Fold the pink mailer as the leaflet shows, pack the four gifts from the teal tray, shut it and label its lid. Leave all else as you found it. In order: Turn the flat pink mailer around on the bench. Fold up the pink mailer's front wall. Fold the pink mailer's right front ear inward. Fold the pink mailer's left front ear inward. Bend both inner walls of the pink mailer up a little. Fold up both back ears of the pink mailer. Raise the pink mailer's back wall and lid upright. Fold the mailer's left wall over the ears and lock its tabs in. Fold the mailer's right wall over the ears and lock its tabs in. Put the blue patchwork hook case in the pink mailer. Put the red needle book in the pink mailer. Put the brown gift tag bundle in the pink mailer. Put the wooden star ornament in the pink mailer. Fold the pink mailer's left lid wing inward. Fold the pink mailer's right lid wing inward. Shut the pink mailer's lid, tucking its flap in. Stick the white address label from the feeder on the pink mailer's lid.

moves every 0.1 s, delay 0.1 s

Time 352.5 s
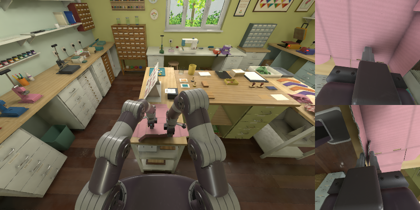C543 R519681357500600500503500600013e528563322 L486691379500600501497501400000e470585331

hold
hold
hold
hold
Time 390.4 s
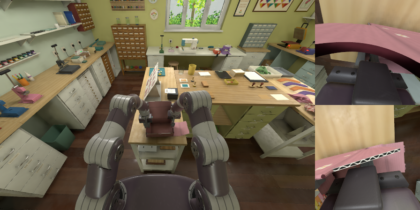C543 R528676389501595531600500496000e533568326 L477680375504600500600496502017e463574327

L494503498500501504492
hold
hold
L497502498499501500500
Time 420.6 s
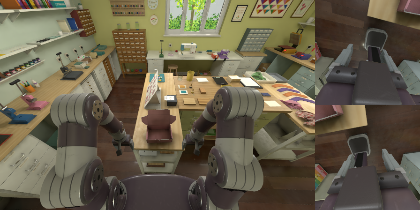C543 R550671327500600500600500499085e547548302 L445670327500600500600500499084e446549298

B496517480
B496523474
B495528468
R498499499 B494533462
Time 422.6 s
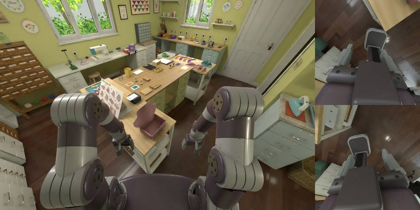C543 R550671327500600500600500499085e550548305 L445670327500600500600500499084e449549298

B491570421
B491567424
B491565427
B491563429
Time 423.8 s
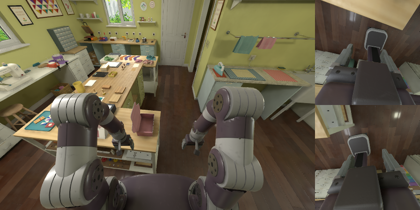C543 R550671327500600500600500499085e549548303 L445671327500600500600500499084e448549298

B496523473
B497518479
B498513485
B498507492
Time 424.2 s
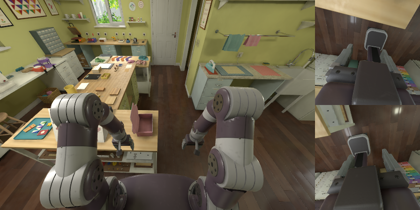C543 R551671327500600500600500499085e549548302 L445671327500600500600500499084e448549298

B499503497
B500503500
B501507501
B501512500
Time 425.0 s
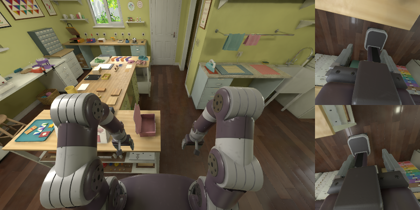C543 R550671326500600500600500499085e548547302 L445671327500600500600500499084e447549298

B502532500
B502535500
B502539500
B502543500
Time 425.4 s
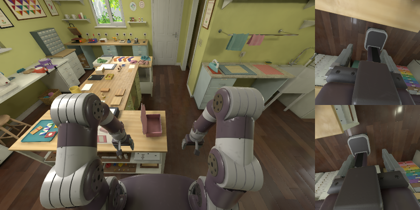C543 R550671326500600500600500499085e549547302 L445670327500600500600500499084e448549298

R498499499 B503547500
B503550500
B503552500
B503556500
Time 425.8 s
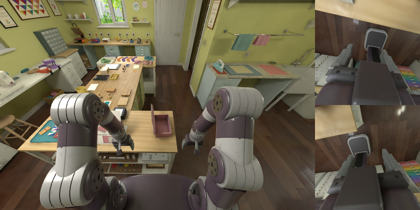C543 R550671327500600500600500499085e550548302 L445671327500600500600500499084e449549298

B503559500
B503561500
B503563500
B503566500
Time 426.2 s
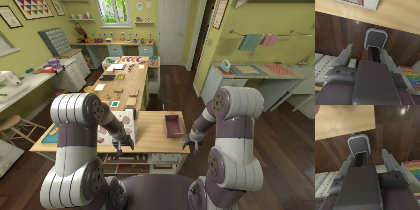C543 R550671327500600500600500499085e551548302 L445670327500600500600500499084e450549298

B503566500
B504568500
B504570500
B504571500
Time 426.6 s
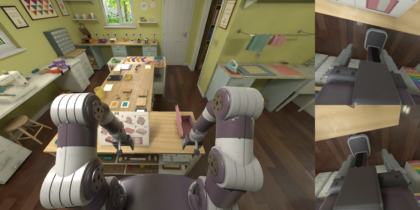C543 R550671327500600500600500499085e551548302 L445670327500600500600500499084e450549298

B504573500
B504573500
B504574500
B504574500
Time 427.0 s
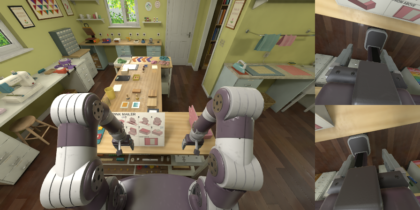C543 R550671327500600500600500499085e551548301 L445671327500600500600500499084e450549298

B504574500
B504574500
B503572500
B503572500
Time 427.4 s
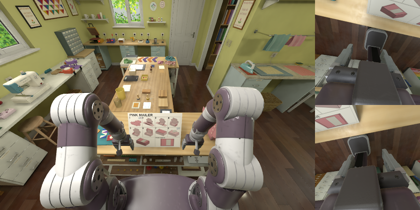C543 R550671327500600500600500499085e552548301 L445671327500600500600500499084e451549298

B504571500
B504569500
B504568500
B504567500
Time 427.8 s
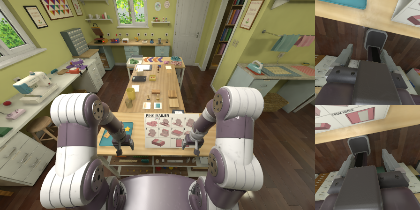C543 R550671327500600500600500499085e552548302 L445671327500600500600500499084e450549298

B503565500
B503562500
B503560500
B503557499
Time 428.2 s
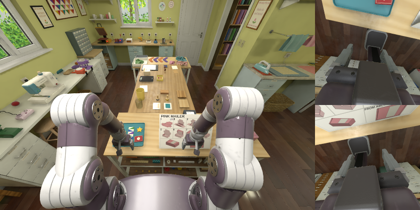C543 R550671327500600500600500499085e551548302 L445671327500600500600500499084e450549298

B503555499
B503551500
B502548500
B502545500
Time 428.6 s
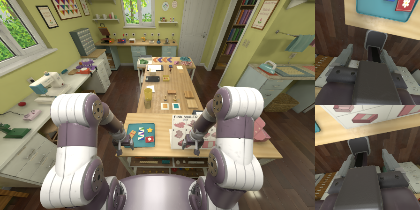C543 R550671327500600500600500499085e551548301 L445671327500600500600500499084e450549298

B502542500
B502538500
B502534500
B502531500
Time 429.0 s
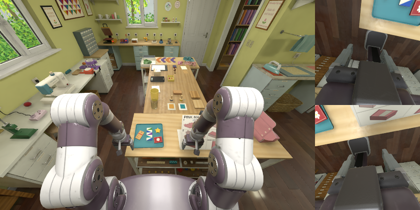C543 R550671327500600500600500499085e550548302 L445671327500600500600500499084e449549298

B502527500
B501523500
B501518500
B501514500
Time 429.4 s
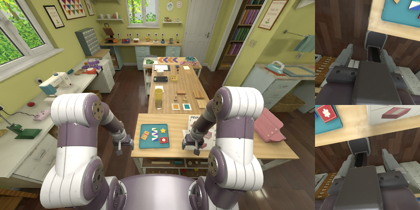C544 R550671326500600500600500499085e549548301 L445671327500600500600500499084e448549298

B500510500
B500506500
hold
hold
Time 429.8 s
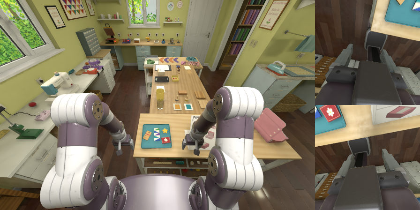C543 R550671327500600500600500499085e548548302 L445671327500600500600500499084e447549299

L518507517500499500488
L535514534
L540517540500498500500
L540517541
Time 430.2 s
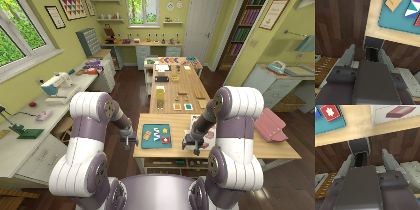C543 R550671327500600500600500499085e547548302 L455675337500600499600500500072e451553305

L540516540501498500500
L541516540
L541517540501498499500
L540517540
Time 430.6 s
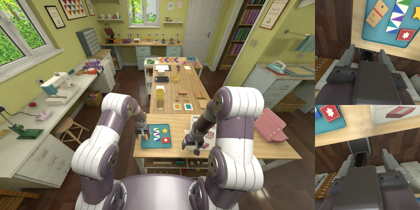C544 R550671326500600500600500499085e547547301 L473683355499600499600501503072e462565317

L539520540502498499500
L537524537
L529527529501499499500
L521528521
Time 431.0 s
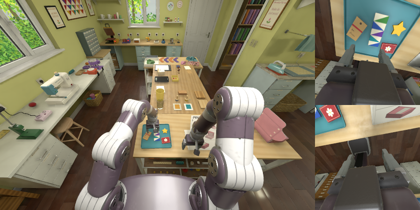C544 R550671326500600500600500499085e547547301 L489693371499600499600501506072e472581327

L514523514
L509517509502500499500
L504509504
L501502501
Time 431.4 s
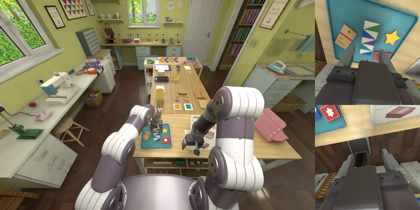C544 R550671326500600500600500499085e547547301 L495702376499600499600501507072e477595331

hold
hold
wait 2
L499498501
hold
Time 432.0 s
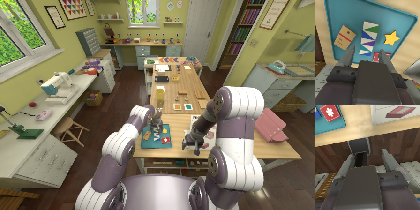C544 R550671326500600500600500499085e547547301 L496702377500600500600500507072e477596331

hold
hold
L501518502500501500505
L502535505500503500500
L501533503
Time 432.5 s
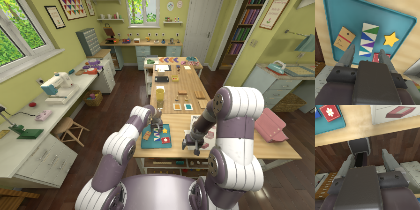C543 R550671326500600500600500499085e547547302 L496705378500600500600500506076e477599333

L500521500501500500497
L500509499
L499502498
hold
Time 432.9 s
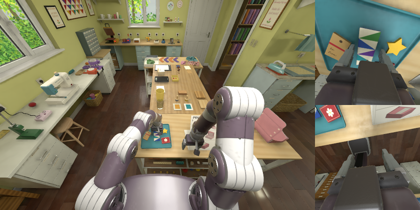C544 R550671326500600500600500499085e547547301 L496716379499600500600501505074e478609333

hold
hold
L500499499500500500460
L500499499500500500460
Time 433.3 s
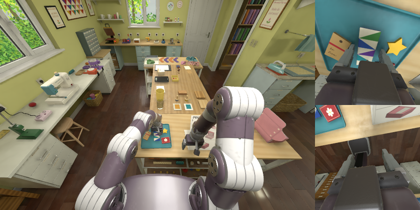C544 R550671326500600500600500499085e547547301 L496716379500600500600500505074e478609334

L499499499500500499463
L499499499
L499498499500500500500
L500497499
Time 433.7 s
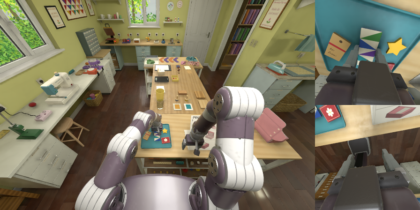C544 R550671326500600500600500499085e547547301 L496716379500600500600500505051e477609334

L500489499
L499475499
L499473498
L499486498
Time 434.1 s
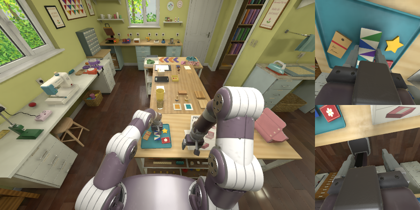C544 R550671326500600500600500499085e547547301 L496710379500600501600500504051e477603333

hold
hold
hold
hold
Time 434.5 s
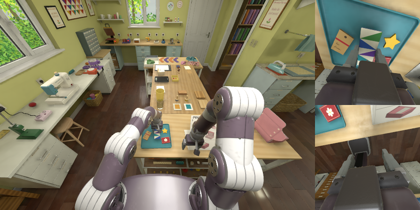C544 R550671326500600500600500499085e547547301 L496707379500600500600500505051e477601333

R484509515500497500500 L493477488
R469518531500493500500 L485456477
R463521537500492500500 L478454468499501500500
R463521537501492500500 L474463461
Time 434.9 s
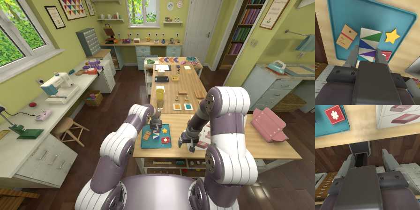C544 R543675333500600500600500504085e542552308 L493698374500600501600500505051e475589330

R463521537501491501500 L471470456499501501500
R464521536501491501500 L470476453499502501500
R467524535501492501500 L470479452
R469528533501493501500 L469479452499501500500
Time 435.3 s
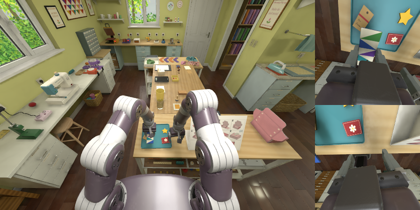C544 R528685350501600499599499517085e533564320 L481684356500600501600500502051e468569319

R476529526501494501500 L470479452499501500500
R483527517501495501500 L471480454498501501500
R489522511 L474482458498501501500
R493517507 L479485465499501501500
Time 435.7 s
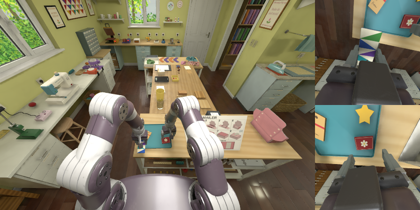C544 R518698362500600499597500526085e526579329 L468675336501600501600499501051e460555305

R497509503 L484489474
R500502500 L489492482499501501500
L495495490
hold
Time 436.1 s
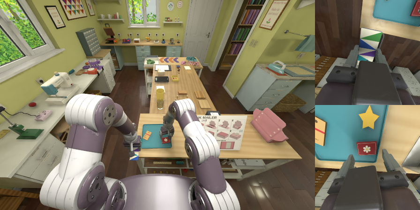C543 R516703364500600499596500526085e525584331 L460670325500600500600500499051e455549296

L500499499
hold
R500499499500498500493
R500499499500487500500
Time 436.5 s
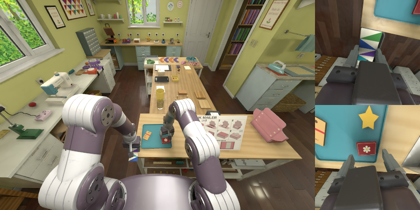C544 R516703364500600500596500526085e525584331 L460670324499600500600501499051e455549296

R500499498501475500500
R501499498501470500500
R501499498500469500500
R500500498500470500500
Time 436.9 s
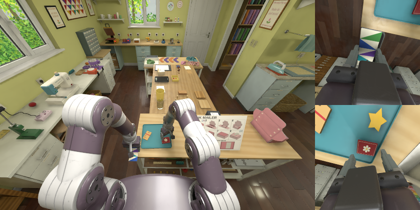C544 R516703364500600500583500556078e525584331 L460670324500600500600500499051e455549296

R500500498500469500500
R500499498500469500500
R500499498500469500500
R500499498500469500500
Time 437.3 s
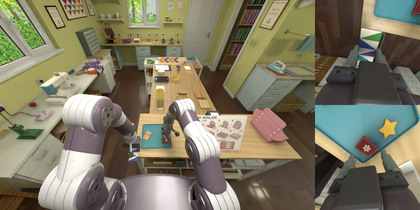C544 R516703363500600500548501588078e525584331 L460670324500600500600500499051e455549296

R501499499501470500500
R501499499501470500500
R500499498500472500500
R500499498500483500500
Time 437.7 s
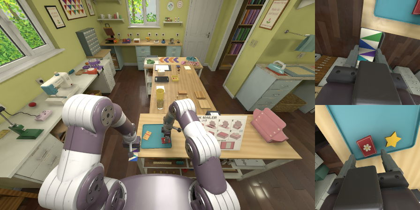C544 R516703363500600500502500600078e525584330 L460670324500600500600500499051e455549296

R500499499500494500500
hold
hold
R500518499501499500504
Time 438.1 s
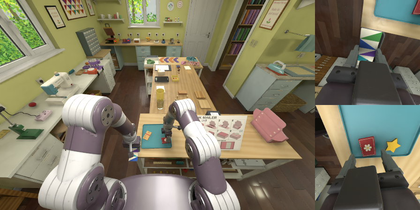C544 R516703363500600499486501599078e525584330 L460670324500600500600500499051e455549296

R500536499501498500500
R501533499500498500497
R501520500
R500510498
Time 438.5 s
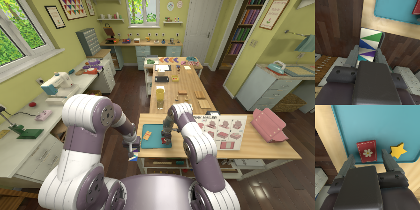C544 R516714363500600499484500599081e524593333 L460670324500600500600500499051e455549296

R500502498 L500499498
hold
hold
R500500499500500500460
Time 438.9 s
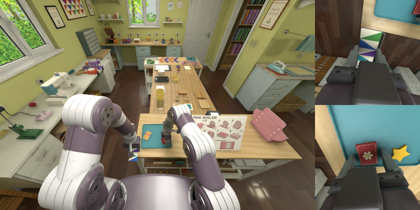C544 R516716363500600500484500599079e524595334 L460670324500600500600500499051e455549296

R500500499500500500460
R500499499500500500460
R500499499500500500490
R500498499500500500490
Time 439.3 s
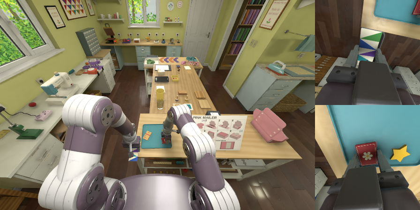C544 R516717363500600499484500599055e524595334 L460670324500600500600500499051e455549296

R501497499500500500490
R501494499
R500482499
R500472499
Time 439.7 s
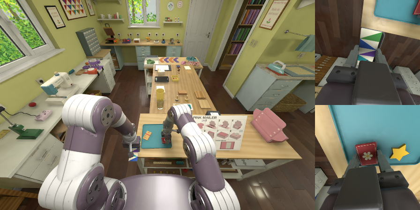C544 R516714363500600499484501599055e524594334 L460670324500600500600500499051e455549296

R500480498
hold
R500499500
hold
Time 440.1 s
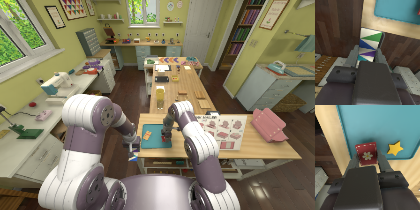C543 R516708363500600499484501599055e524588332 L460670324500600500600500499051e455549296

hold
hold
R507477491
R514456482500501500500
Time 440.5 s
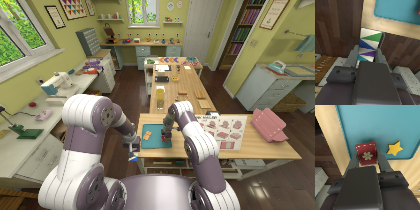C544 R516707362500600499484501599055e524588332 L460670324500600500600500499051e455549296

R520453473500503500500
R525459467499503500500
R528466464499503499500
R530472461499503499500
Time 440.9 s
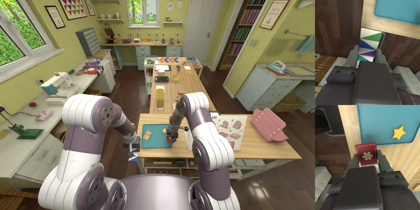C543 R525687351499600501487499599055e530568323 L460670324500600500600500499051e455549296

R531474459499503499500
R531475460499504499500
R527478465499503500500e517476477 Le500500499
R521482472499502500500
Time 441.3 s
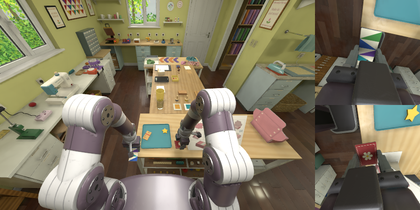C543 R538676334500600501493499600055e539554310 L460670324500600500600500499051e455549296

R516487479499502499500
R511491484
R506494491
hold
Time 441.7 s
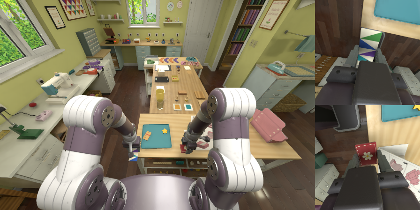C543 R544672326500600500495500600055e544548302 L460671325499600500600501499051e455550296

hold
hold
hold
hold
B500498500
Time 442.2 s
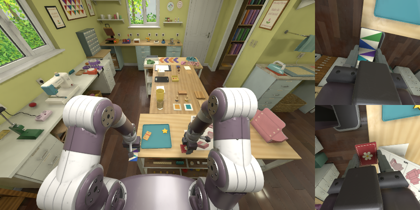C543 R545671326500600500495500600055e544548302 L460671324499600500600501499051e455550296

B500494500
B500489501
B500485501
B499480500
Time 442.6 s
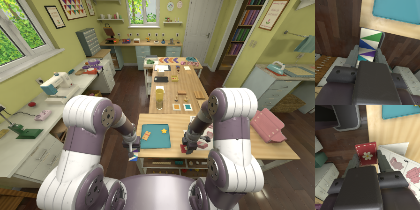C543 R545671326500600500495500600055e544548302 L460671325500600500600500499051e455550296

B499476501
B499471501
B499467501
B499464501
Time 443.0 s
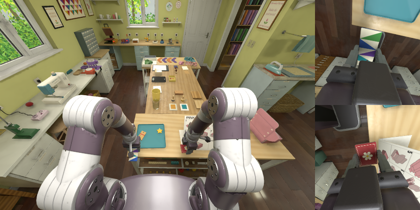C543 R545671326500600500495500600055e543548302 L460671325500600500600500499051e454550296

B499460502
B499456502
B499452502
B499449501
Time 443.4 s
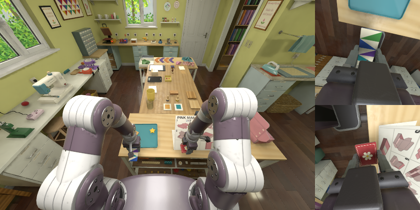C543 R545671326500600500495500600055e542548302 L460671325500600500600500499051e453550296

B499446501
B499443502
B499441503
B499438502
